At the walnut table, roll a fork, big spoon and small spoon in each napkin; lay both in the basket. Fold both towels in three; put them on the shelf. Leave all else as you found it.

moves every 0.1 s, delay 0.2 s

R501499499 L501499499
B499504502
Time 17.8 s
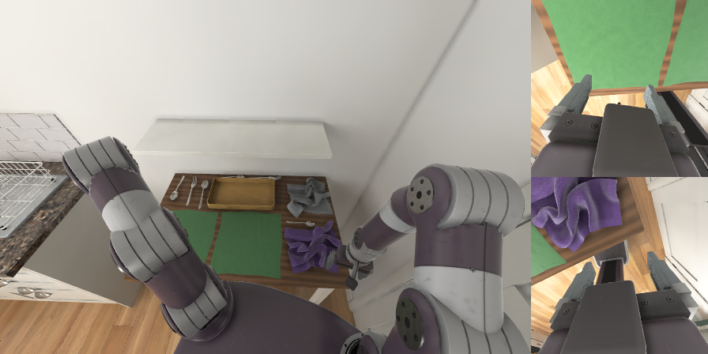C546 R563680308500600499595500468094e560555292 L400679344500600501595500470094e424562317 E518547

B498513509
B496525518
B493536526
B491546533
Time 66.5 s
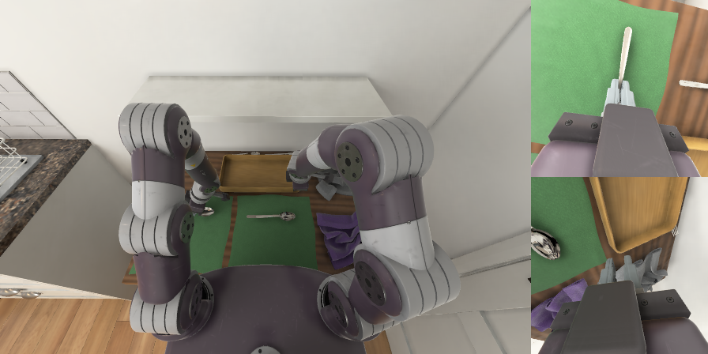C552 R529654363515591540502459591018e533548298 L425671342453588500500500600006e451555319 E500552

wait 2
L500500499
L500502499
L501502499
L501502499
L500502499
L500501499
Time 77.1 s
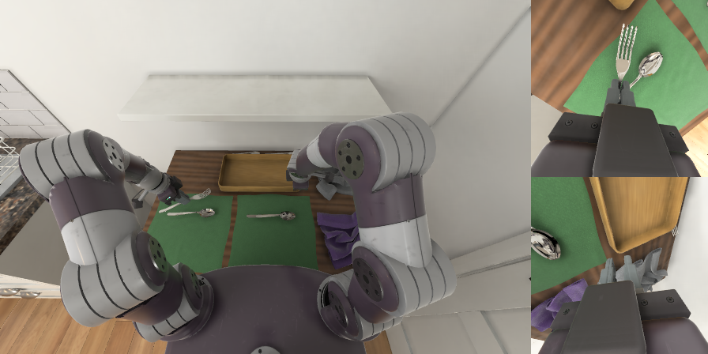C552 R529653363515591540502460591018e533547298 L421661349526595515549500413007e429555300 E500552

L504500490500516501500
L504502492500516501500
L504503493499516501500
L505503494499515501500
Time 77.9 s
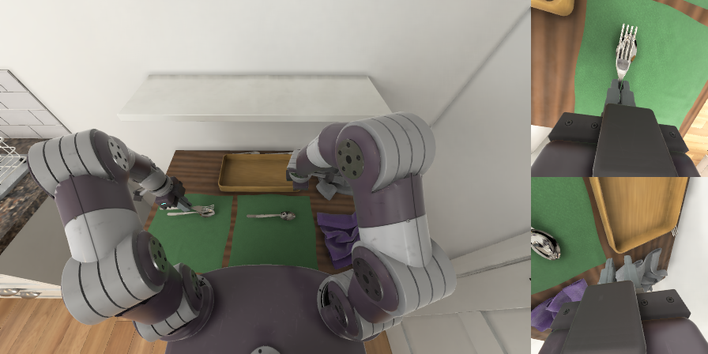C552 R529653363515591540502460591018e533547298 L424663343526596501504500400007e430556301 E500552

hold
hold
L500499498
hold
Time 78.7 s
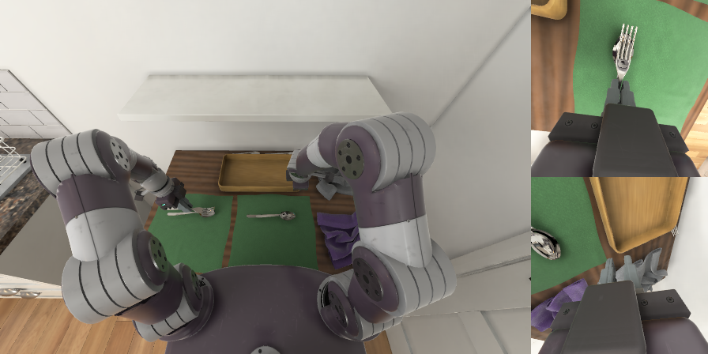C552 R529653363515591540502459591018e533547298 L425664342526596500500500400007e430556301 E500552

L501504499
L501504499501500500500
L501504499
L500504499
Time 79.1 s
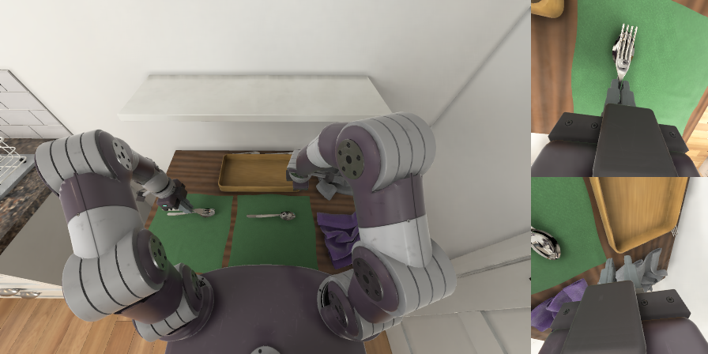C552 R529653363515591540502459591018e533547298 L425666342526597499499500400007e430557302 E500552

L501503499
L501503499
L501503499
hold
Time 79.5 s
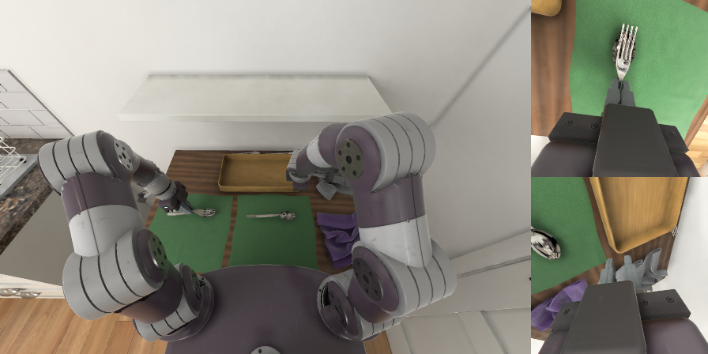C552 R529653363515591540502459591018e533547298 L425668342526597500499500400007e429559303 E500552

hold
hold
L500500499500500500513
hold
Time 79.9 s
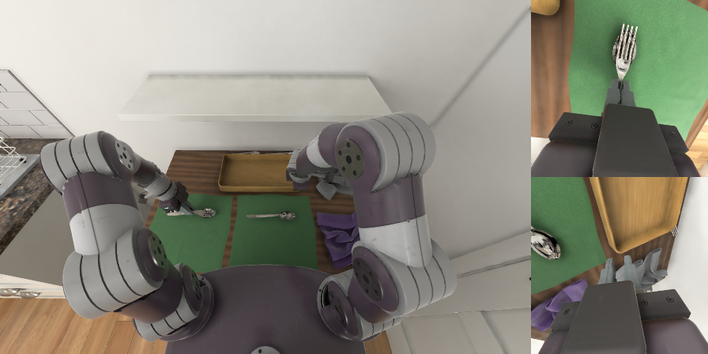C552 R529653363515591540502459591018e533547298 L425669342526597500499500400007e429559304 E500552

hold
hold
hold
hold
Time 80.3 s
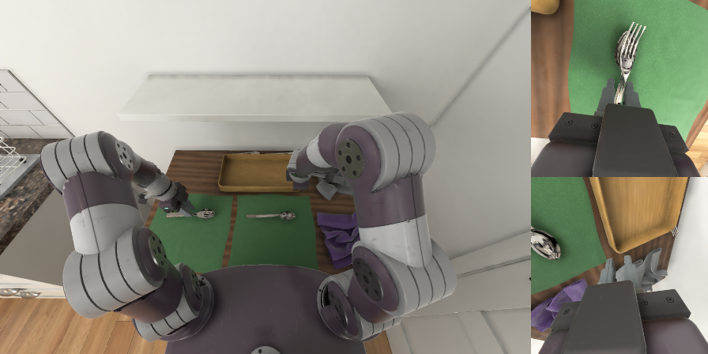C552 R529653363515591540502459591018e533547298 L424669342526597500499500400020e429559304 E500552

L501494500501500501500
L501488501
L503482502502500502500
L505479504503499503500
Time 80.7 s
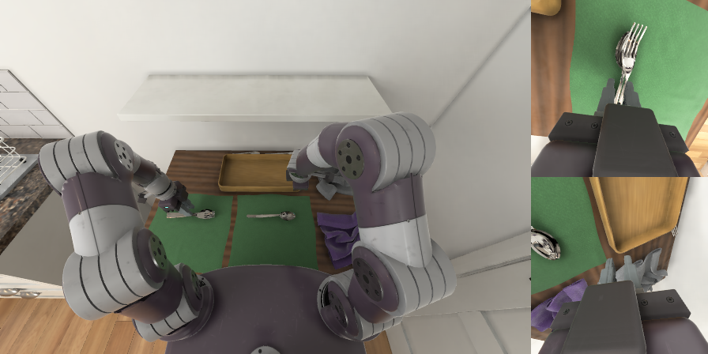C552 R529653363515591540502460591018e533547298 L425667343525597501499501400020e430559303 E500552

L510480508505499506500
L515484512508499508500
L519489516510498510500
L522493518511497512500
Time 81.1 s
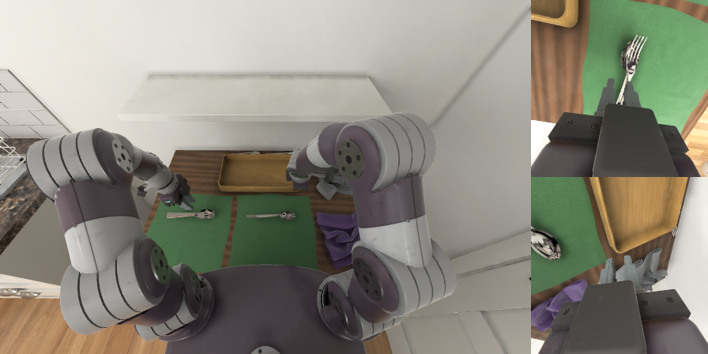C552 R529653363515591540502460591018e533547298 L428659346518598507500507400020e434553298 E500552

L523494518512497513500
L523495518512498512500
L522495516511498511500
L519495514510498509500e515498500
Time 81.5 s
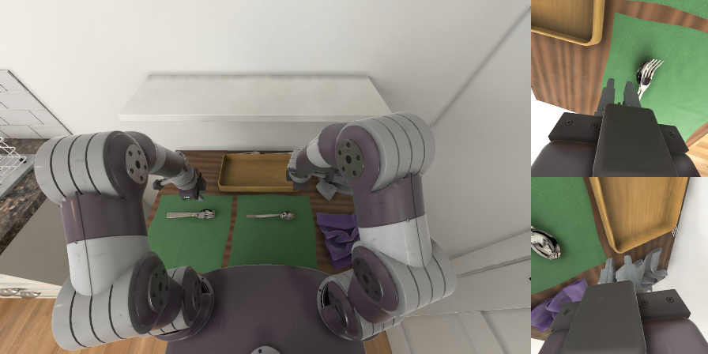C552 R529653363515591540502460591018e533547298 L437656354499597524501524403020e443550294 E500552

L515496511508499506500
L510498507505499504500
L504498503503499502500
hold
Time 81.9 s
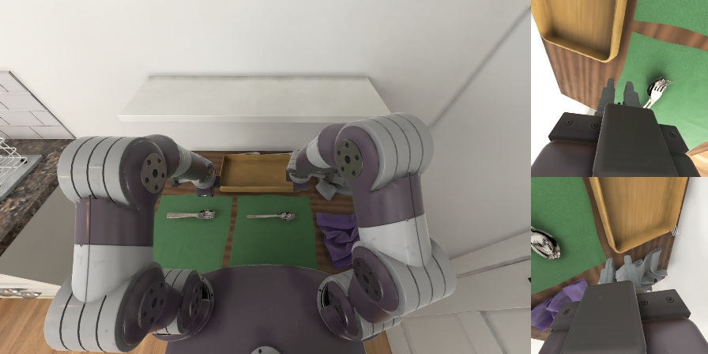C552 R529654363515591540502459591018e533547299 L445656360487593536499536407020e450550293 E500552

L500499499
hold
L501499500
L503499503501500500500
L506499508503500500500e502502505
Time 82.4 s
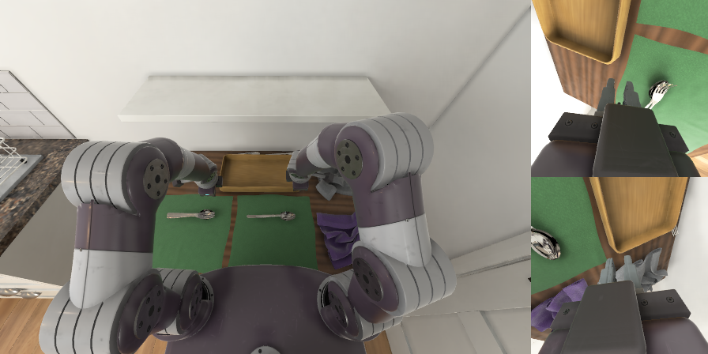C552 R529654363515591540502459591018e533547299 L445655360486592537500538407020e450552292 E500552

L509500515506500500500e504504507
Re500500501 L513500521508500500500e505509507
Re500500502 L517500525509500500500e507515505
L518500528510500500500
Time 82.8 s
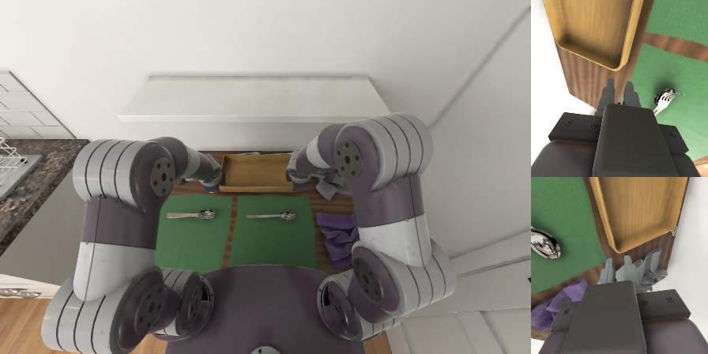C552 R529654363515591540502459591018e533547299 L448656366486589543500543410020e451552294 E500552

L519500529511501500500
L519499529511501500500
L518499530510500500500
L517500530510500500500
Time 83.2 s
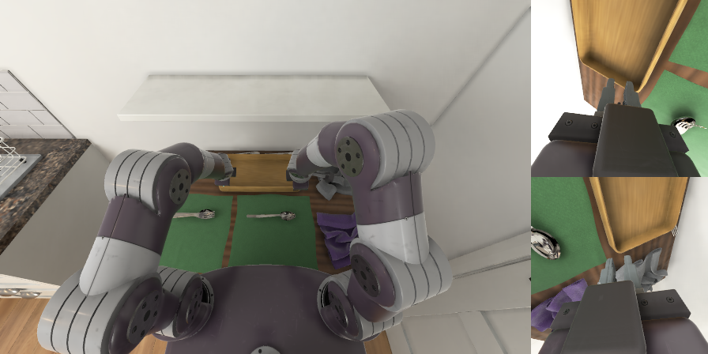C552 R529653363515591540502459591018e533547299 L456656378486582555499556417020e454560296 E500552

L516500530508500500500
L513500530507500500500
L512500532505500500500
L510501532504500500500
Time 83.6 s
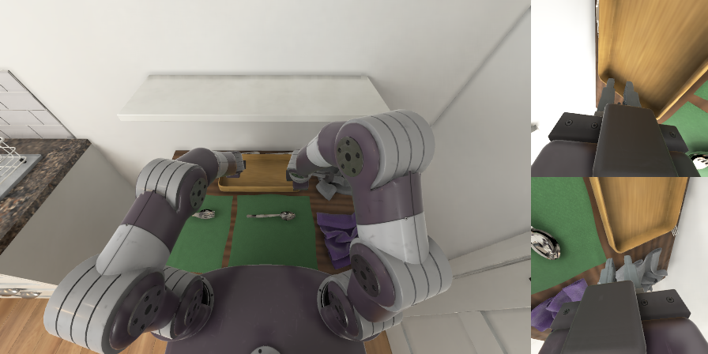C552 R529653363515590540502459591018e533547299 L464656392486575565499565424020e458570300 E500552

L509501532
L509501531503501500500
L508501529
L507500525502500500500
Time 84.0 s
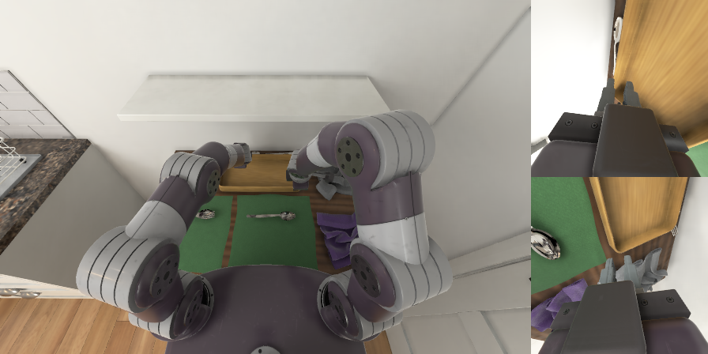C552 R529653363515590540502459591018e533547299 L468657406486572568499569427020e461576310 E500552

L505499519
L503499512
L501499505
L500498501501500500500
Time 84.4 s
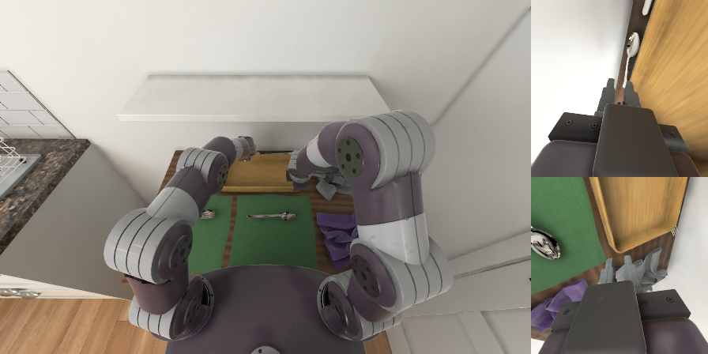C552 R529653363515591540502459591018e533547298 L471658416486571569499570429020e464580318 E500552

hold
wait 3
L499499499
hold
L499499499
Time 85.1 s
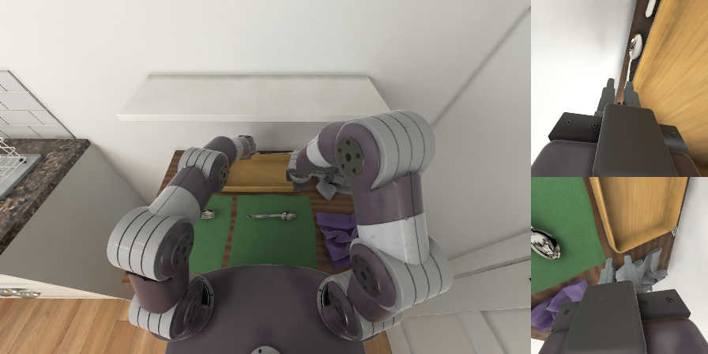C552 R529653363515591540502459591018e533547298 L471658417486570570499570429020e464581319 E500552

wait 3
L500500500
L500500502
L501501503499500499500
L501502503498500499500
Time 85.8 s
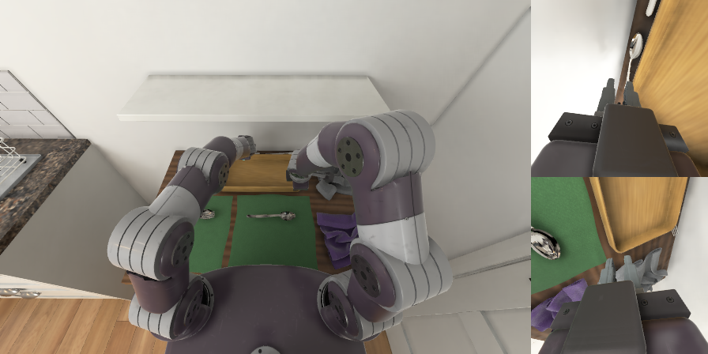C552 R529653363515591540502459591018e533547299 L471658417486570570499570429020e464581319 E500552

L501501504498500500500
L501501504498500500500
L501501504498500500500
L501500504498500500497
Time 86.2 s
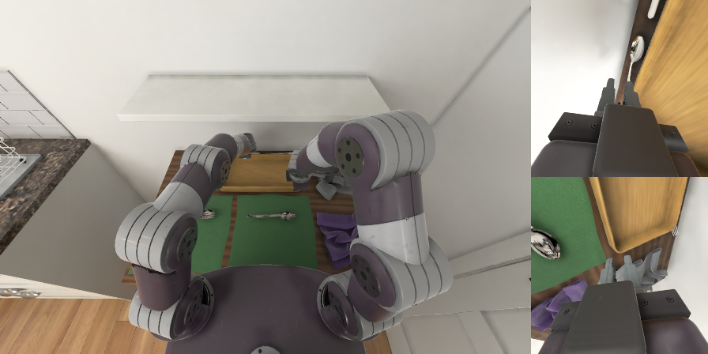C552 R529653363515591540502459591018e533547298 L472659419486572568500568427020e464582322 E500552

L501501504498500500497
L501501504498501500500
L501501504498501500500
L501501503498500500500
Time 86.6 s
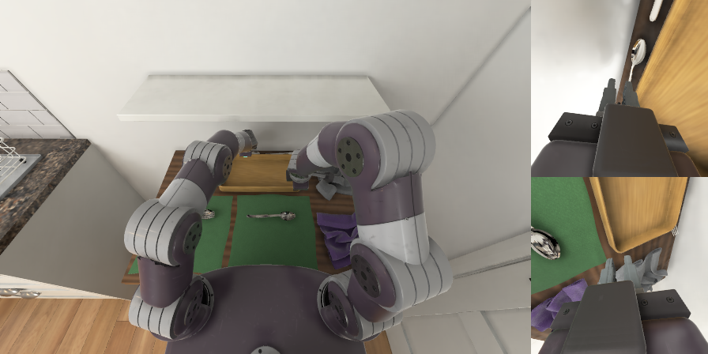C552 R529653363515591540502459591018e533547298 L472660421486575565500566425017e465582325 E500552

L501502503497500500500
L501502503497500500500
L501503503497500500500
L500503503497500500500
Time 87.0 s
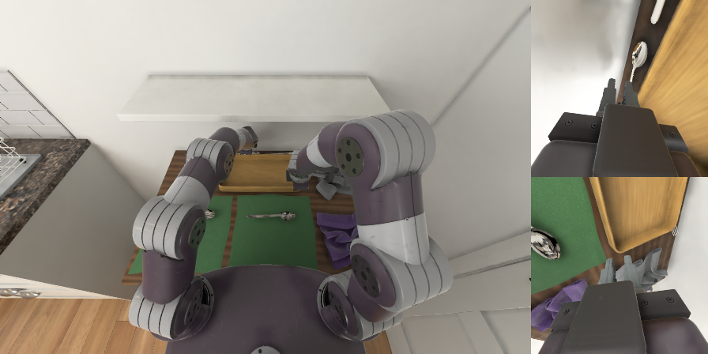C552 R529653363515591540502459591018e533547298 L472661423487577562499562422017e465583328 E500552

L500503502496500500500
L501503502496500499500
L501504502496500500500
L501504502496500500500
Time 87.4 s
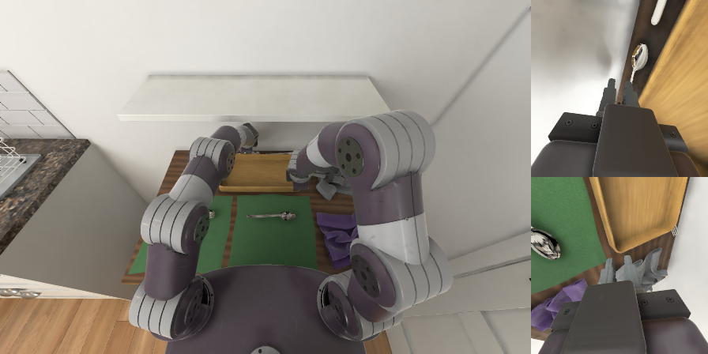C552 R529653363515591540502459591018e533547298 L473663425487581557499558418017e466585331 E500552

L501503501496500500500
L500502500497500500500
L500500500498500500500
hold
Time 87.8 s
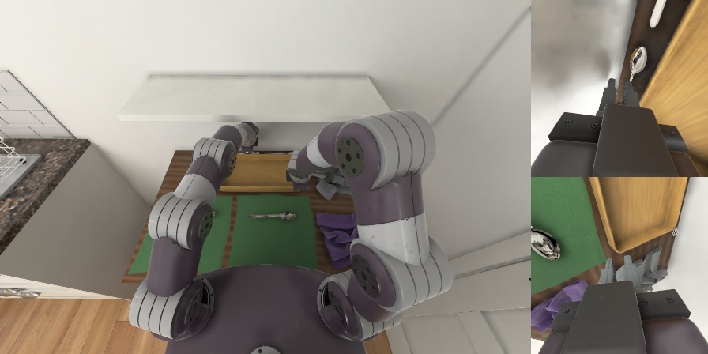C552 R529653363515591540502459591018e533547298 L473665426487584552499553415017e466588334 E500552

hold
hold
hold
Re500500502 Le499506499
Re500500503 Le499511497
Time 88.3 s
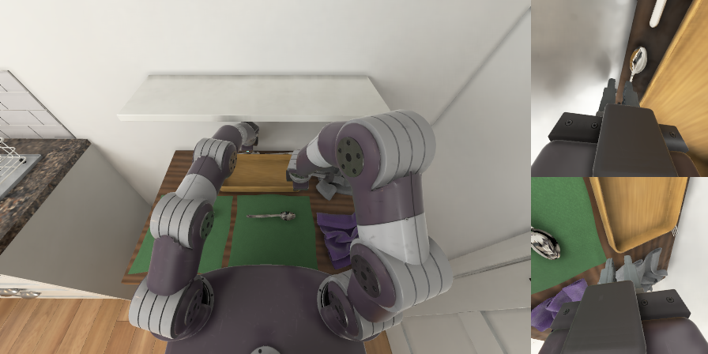C552 R529653363515591540502459591018e533547298 L473665426487585551499552414017e466588335 E500552

Re500500503 Le499514496
Re500500503 Le499516495
Re500500503 Le499517495
Re500500503 Le499516496
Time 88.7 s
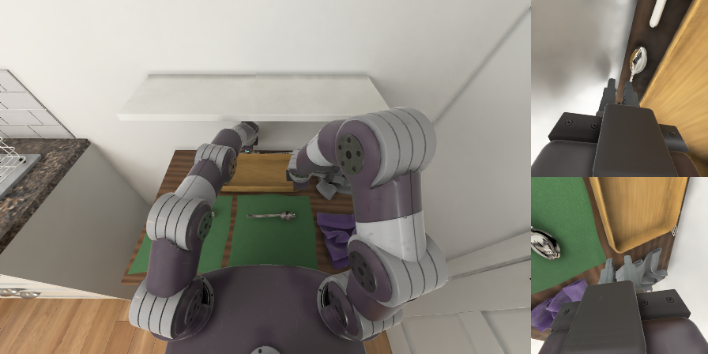C552 R529653363515591540502460591018e533546299 L473664426487585551499552414017e466591333 E500552

hold
hold
hold
hold
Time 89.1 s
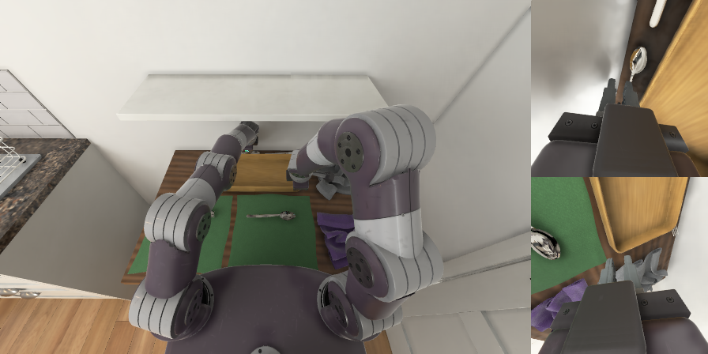C552 R529653363515591540502460591018e532545299 L473664426487585551499552414017e465597331 E500552

L500500499
L500501499498500500500
L500502498497500500500
L500502498496500500500
L500503498494500500500
L500504498493500500500
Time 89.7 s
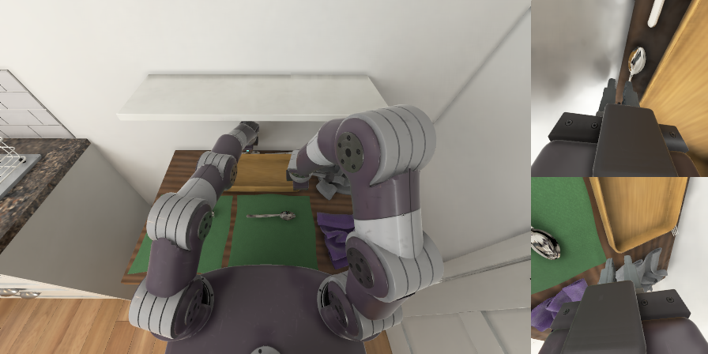C552 R529653363515591540502459591018e532545299 L473665426487586548499549413017e465598332 E500552

L500505497494499500500e501508510
L500506496494499500500e501506509
L500505496495500500500e501505507
L499505496496500500500e500505505
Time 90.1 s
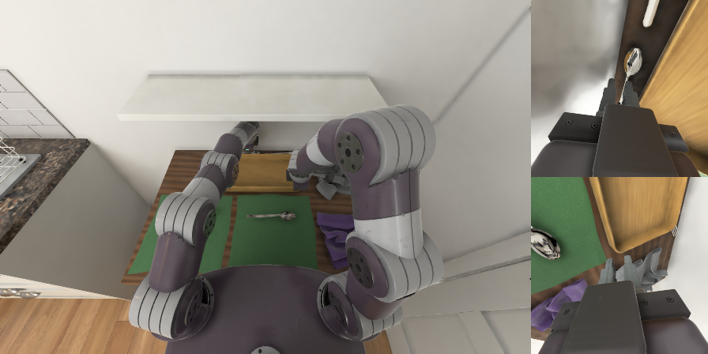C552 R529653363515591540502459591018e532546299 L474668425486591540500540408017e466601336 E500552

L499504497e500502504
Re500500501 L500504498499500500500e501501503
Re500501500 L500503499e501501503
L500504499e500502502
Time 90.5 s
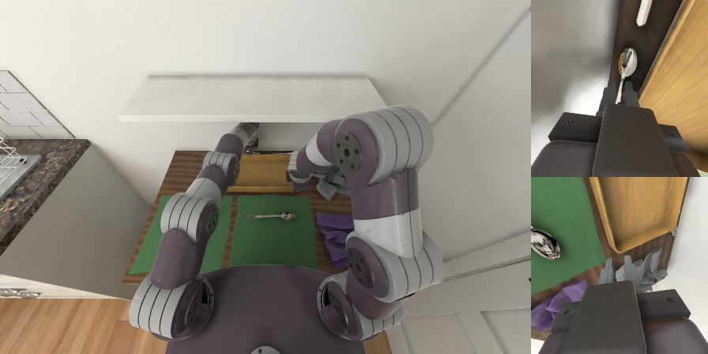C552 R529654363515591540502459591018e532546300 L473671424486593535500535406017e466603338 E500552

Re500501500 L500503499e500500502
L500502498e500501501
L500502498e500501501
Re500500501 Le500499503
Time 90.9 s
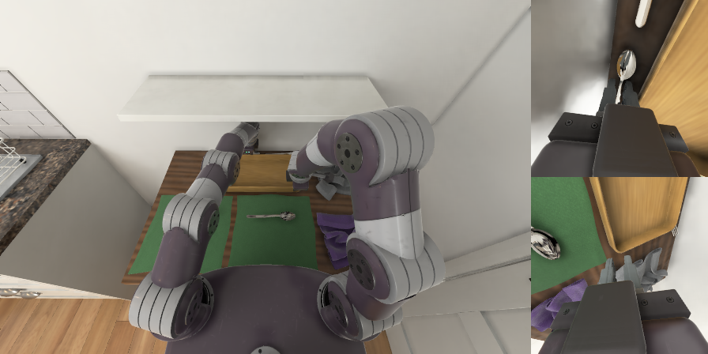C552 R529653363515591540502460591018e532546299 L474673424486593535500535406016e466602339 E500552

L500499499e500502501
Le500504501
hold
hold
